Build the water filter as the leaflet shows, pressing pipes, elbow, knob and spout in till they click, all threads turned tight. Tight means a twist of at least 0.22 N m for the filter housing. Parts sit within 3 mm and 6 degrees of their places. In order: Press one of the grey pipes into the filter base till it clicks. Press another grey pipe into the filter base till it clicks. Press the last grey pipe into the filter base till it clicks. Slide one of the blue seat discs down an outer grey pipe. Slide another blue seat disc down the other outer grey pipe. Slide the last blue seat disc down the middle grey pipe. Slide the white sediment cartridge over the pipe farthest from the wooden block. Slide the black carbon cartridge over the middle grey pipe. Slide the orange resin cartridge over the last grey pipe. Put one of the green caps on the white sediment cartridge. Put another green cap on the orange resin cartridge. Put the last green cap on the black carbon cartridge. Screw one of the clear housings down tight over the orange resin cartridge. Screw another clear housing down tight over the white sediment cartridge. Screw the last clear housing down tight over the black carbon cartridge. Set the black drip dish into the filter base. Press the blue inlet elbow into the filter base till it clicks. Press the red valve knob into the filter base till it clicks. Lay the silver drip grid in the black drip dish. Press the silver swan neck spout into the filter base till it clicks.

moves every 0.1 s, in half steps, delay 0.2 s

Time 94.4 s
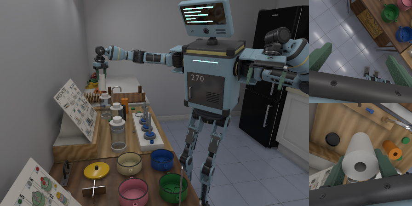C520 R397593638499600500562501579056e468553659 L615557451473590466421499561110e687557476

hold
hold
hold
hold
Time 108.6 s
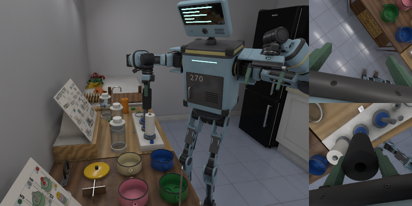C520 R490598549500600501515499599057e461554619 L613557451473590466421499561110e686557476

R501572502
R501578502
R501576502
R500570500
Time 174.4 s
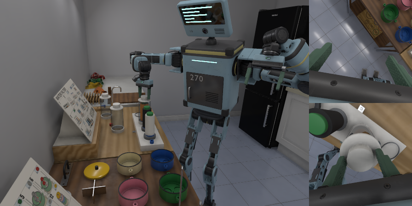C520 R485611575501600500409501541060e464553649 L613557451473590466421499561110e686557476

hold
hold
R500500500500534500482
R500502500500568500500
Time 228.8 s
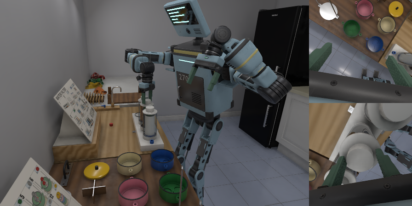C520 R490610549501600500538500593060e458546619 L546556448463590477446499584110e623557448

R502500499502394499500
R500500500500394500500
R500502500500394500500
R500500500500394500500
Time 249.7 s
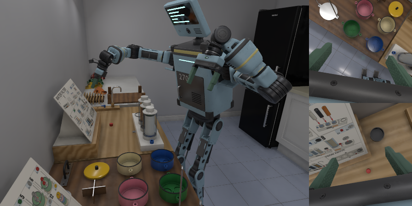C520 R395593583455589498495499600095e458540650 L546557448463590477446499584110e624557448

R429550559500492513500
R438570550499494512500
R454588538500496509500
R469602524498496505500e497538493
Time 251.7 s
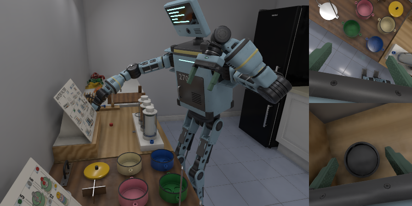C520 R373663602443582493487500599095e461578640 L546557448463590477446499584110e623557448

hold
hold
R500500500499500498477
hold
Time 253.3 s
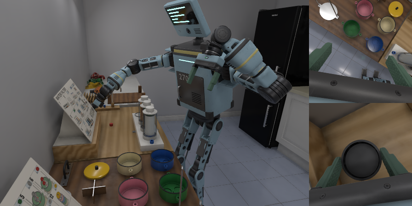C520 R382653608443582506511500599076e460569652 L546557448463590477446499584110e624557448

R551494527501538502500
R551494527500538500500e502490513
R551494527500536500500
R552494526500536500500
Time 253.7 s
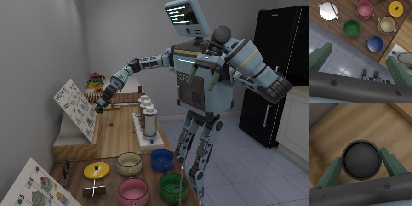C520 R394651614447582522538500592076e461568656 L546557448463590477446499584110e623557448

R554496525499538498500
R555494522499538498500
R553494519500536500500
R555494518500536500500
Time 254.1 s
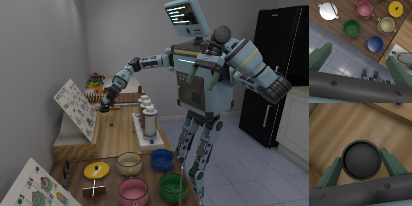C520 R405650619455582535562500578076e461567659 L546557448463590477446499584110e623557448

R556496515500538500500
R555496513500538500500
R555494509499538498500
R556492506499536498500
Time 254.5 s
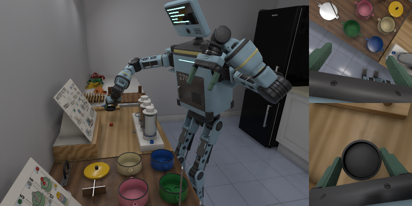C520 R417648622466582547581501558076e462568660 L546557448463590477446499584110e623557448

R557494503502536499500
R556496502502536499500
R557496499500536500500
R556494497500538500500
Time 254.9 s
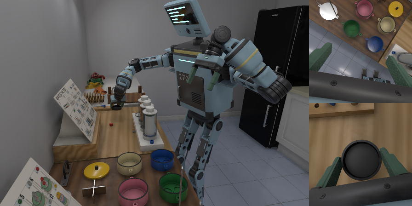C520 R430647623480582554594500534076e462569660 L546557448463590477446499584110e623557448

R557494495499538498500e500500496
R558494492499538498500
R558494487500536500500
R560496487500536500500
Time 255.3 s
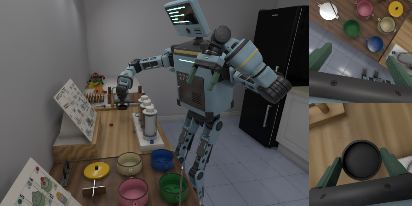C520 R442645622497582557600500506076e462570659 L546556448463590477446499584110e624557448

R557494486500536500500
R557492484499538498500
R558494483499538498500e497498499
R558494483500536500500e496490500
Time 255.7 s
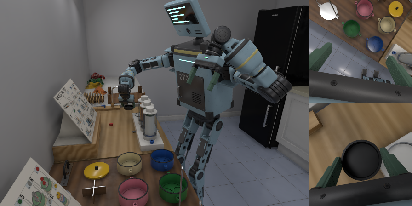C520 R455644619512582556598500478076e462572659 L546557448463590477446499584110e624557448

R558494483500536500500e499494503
R556494482498538501500
R556506482500536500500
R552522484499534498500
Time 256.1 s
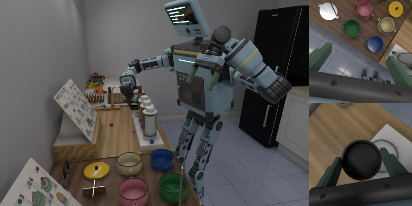C520 R468642615527582550588500452076e462571659 L546556448463590477446499584110e624557448

R533536491499522498500
R513542496500510500500
R504528498
R500510500
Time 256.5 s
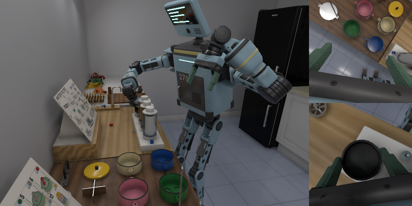C520 R475648613536582545579500438076e463574660 L546557448463590477446499584110e624557448

hold
hold
R503508496
R505518493
R505520496
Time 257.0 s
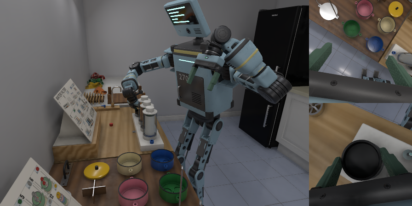C520 R475651613536582545578500438076e463576659 L546556448463590477446499584110e624557448

R502518499
R500512500
R500504500
R500502500500500500500
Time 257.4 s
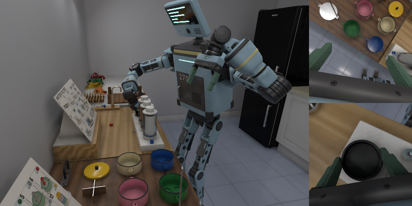C520 R476655612536582545578500438076e464578657 L546557448463590477446499584110e624557448

hold
R500500500
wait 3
R500500500500500500519
hold
hold
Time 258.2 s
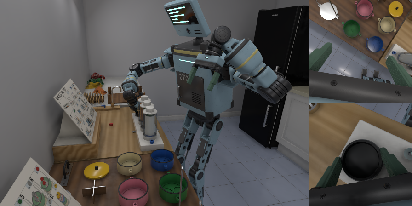C520 R476655612536582545578500438076e464578657 L546557448463590477446499584110e624557448

hold
R500498500
R500480500
R500454500
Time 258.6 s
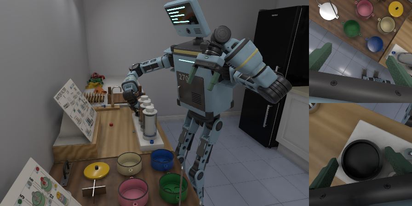C520 R476655612536582545579500438095e464578657 L546557448463590477446499584110e624557448

R500424500
R500402500
R500394500
R500394500e493440512
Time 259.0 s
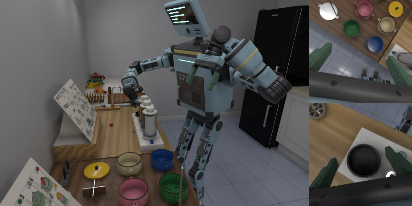C520 R476642612536582545579500438095e463574659 L546556448463590477446499584110e624557448

R500410500e491434504
R500434500e493446503
R501466502e496472502
R500486500
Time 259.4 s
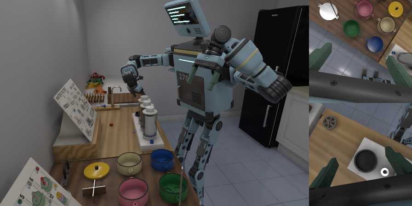C520 R476621612536582545579500438095e461560662 L546557448463590477446499584110e624557448

hold
hold
hold
R500500500 B502497500
B505490500
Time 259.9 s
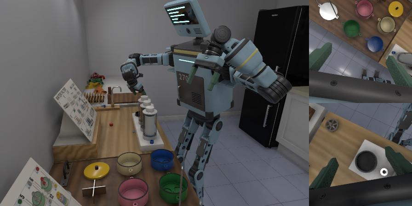C520 R476619612536582545579500438095e461558662 L546557448463590477446499584110e624557448

B510482499
B514476499
B516471499
B517469499
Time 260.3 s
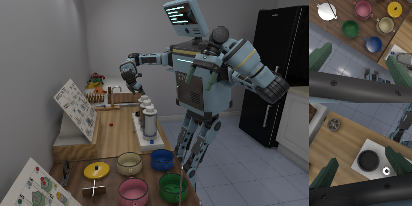C520 R471618615536582545579500438095e454558666 L542557451463590477446499584110e617557451

B518469498
B517471499
B514475499
B510481499
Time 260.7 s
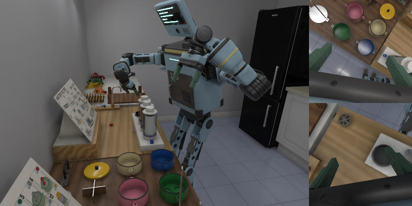C520 R457619623536582545578500438095e441558674 L527556458463590477446499584110e603557458

B506489499
hold
hold
hold
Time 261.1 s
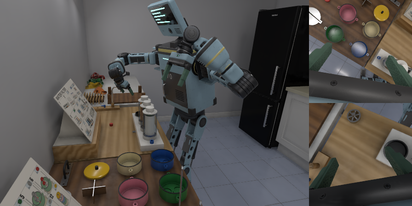C520 R450619628536582545578499437095e436558677 L519556463463590477446500584110e597557461

hold
hold
hold
hold
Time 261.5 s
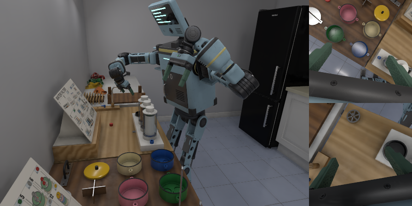C520 R451619627536582545578500438095e436558677 L520557462463590477447499584110e597557461

R477504502498506501460
R449508505497514504460
R423512506495520504460
R407514509495524504460
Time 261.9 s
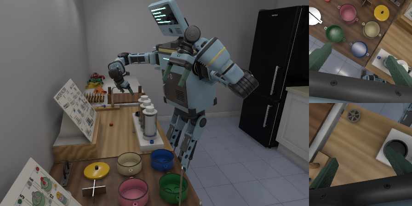C520 R449619627537582544577500436091e436558678 L520557462463590477446499584110e597557461

R400516513495526504472
R402516518495528507500
R402516532495530509500
R408518544495528509500
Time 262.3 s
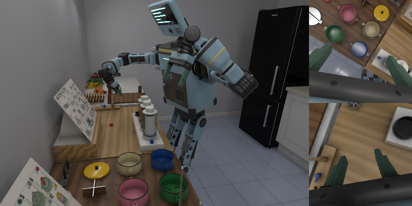C520 R430622629541584535565499424055e437559679 L520557462463590477447499584110e597557461

R417518558495528509500
R427518571495528509500
R437518581497528508500
R445520584497526508500
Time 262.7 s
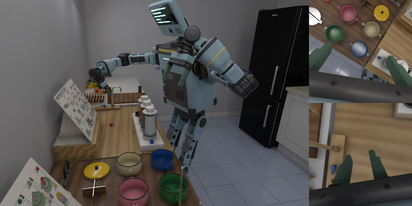C520 R410626638543588522547500412034e437560680 L520557462463590477447499584110e597557461

R449530582497526508500e509502518
R458546574499522507500
R472570547500514504500
R489588519
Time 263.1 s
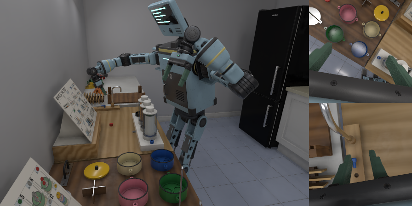C520 R398631655542590511527499404034e440561685 L520557462463590477447499584110e597557461

R497580504501500502500
R500556500
R500528500
hold
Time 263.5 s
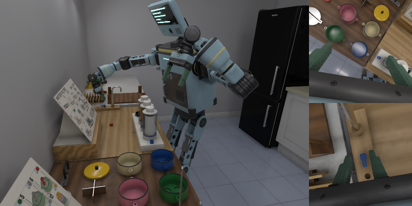C520 R394648662540591509521500402034e439569680 L520557462463590477446499584110e597557461

hold
hold
R501520497
R501538497
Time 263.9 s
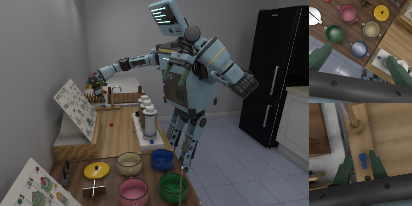C520 R394651662540591509521500402034e439570680 L520556462463590477447499584110e597557461

R501546497
R502540499
R501524497
R500508500
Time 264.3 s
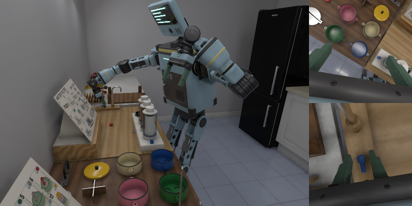C520 R394659662540591509521500402034e438575675 L520557462463590477447499584110e597557461

R499500498498500501500
R500500500498500501473
hold
hold
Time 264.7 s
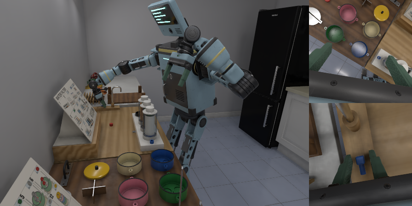C520 R394660661540591508521500402034e438575675 L520556462463590477447499584110e597557461

hold
hold
hold
R500476500
R500450500
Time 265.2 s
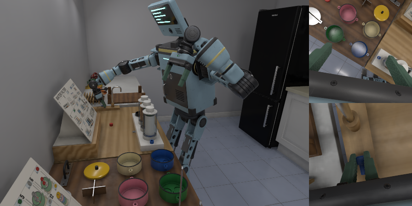C520 R394660662540591508521499402015e439575675 L520557462463590477447499584110e597557461

R500422500
R501408502
R500400500
R500400500
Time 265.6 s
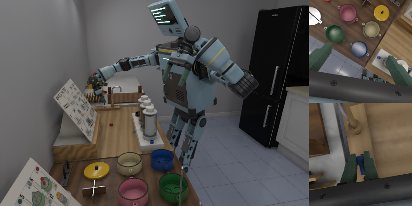C520 R394645661539592508521500402015e439567683 L520556462463590477447499584110e597557461

R500398500
R500396500
R503398501e505458515
R501398502
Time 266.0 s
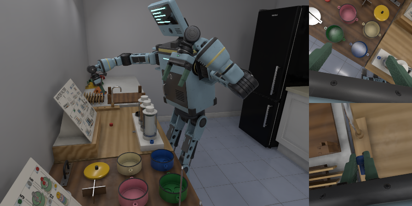C520 R394626661539592508521500402015e441560688 L520557462463590477447499584110e597557461

R500400500
R502408499
R500424500
R500446500
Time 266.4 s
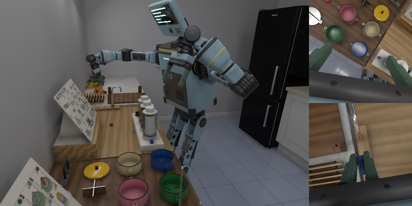C520 R394604662539592508521500402015e442552690 L520557462463590477447499584110e597557461

R500474500
hold
hold
hold
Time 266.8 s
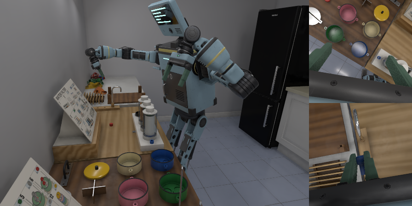C520 R394594662540591508522500402015e442548690 L520557462463590477447499584110e597557461

hold
B500502504
B499507516
B498515533
B498521549
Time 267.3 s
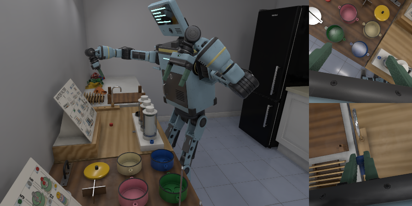C520 R393595658540591509523499403015e441548687 L523556461464590476445500583110e600557461

B497526560
B496529565
B496529565
B497526560
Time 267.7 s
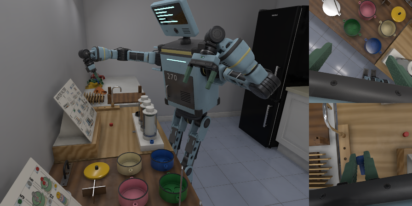C520 R393594622537591516540500408015e434548659 L554557449468590471432499573110e630557463

B498521549
R499502503500502500500 B498514535
R497502504 B499507517
hold
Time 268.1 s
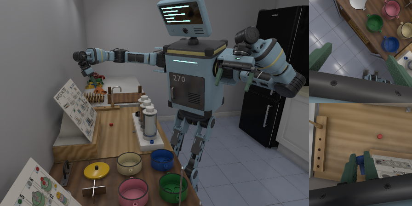C520 R398594590534591522553500415015e433548633 L583557444472590466421499562110e656557469

hold
hold
hold
hold
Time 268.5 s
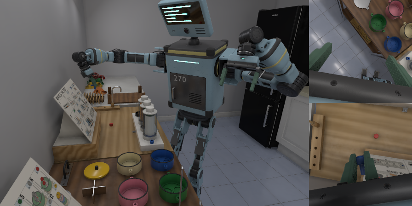C520 R398594589535591521553500415015e433548632 L583556444473590466421500561110e657557470

hold
hold
R513500480500494500500
R531500458500486500500e498492486
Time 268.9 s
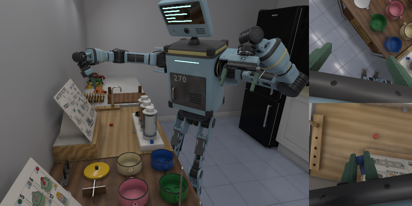C520 R398594589534591521553500415015e433548632 L584557444473590466421499561110e657557470

R548502434500478500500e499484474
R557500424500476500500e497478461
R562500417500474500500e499476452
R562504417500472500500e499476443
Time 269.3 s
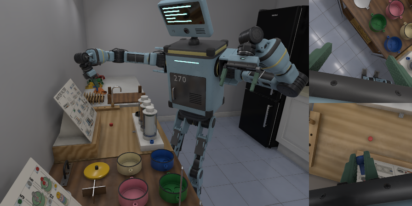C520 R407594577531592526564500423015e432545627 L584556444473590466421499561110e657557470

R563500414500472500500e503478441
R565502418500474500500e504486438
R566502420500472500500e506490435
R568500420499472498500e512482428
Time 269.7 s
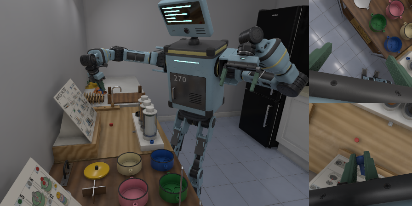C520 R421595559525591532579500438015e433541613 L584557444473590466421500561110e657557469

R573502425499472498500e515478430
R576502428498472501500e518482431
R581504432500472500500
R581500434500472500500
